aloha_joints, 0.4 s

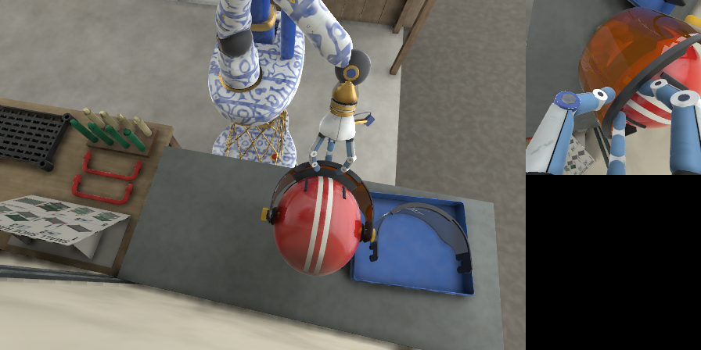R joints -36 14 23 107 -42 51 82, 415 339 282, 50 -1 -87, 87 1 50, 40, tips 0 -6 144, 28 27 147, -28 26 147. Torso joints 514. Base. Camera 759 262 1012, -35 -11 -93, -20 98 -4
[-0.625, 0.252, 0.409, 1.870, -0.728, 0.883, 1.435, 0.28, 0.000, -0.006, 0.144, 0.028, 0.027, 0.147, -0.028, 0.026, 0.147, 0.514, 0.000, 0.000, 0.000]

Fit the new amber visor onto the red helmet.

[-0.644, 0.286, 0.389, 1.915, -0.788, 0.826, 1.511, 0.17, 0.000, 0.012, 0.132, 0.025, 0.015, 0.146, -0.026, 0.014, 0.146, 0.514, 0.000, 0.000, 0.000]
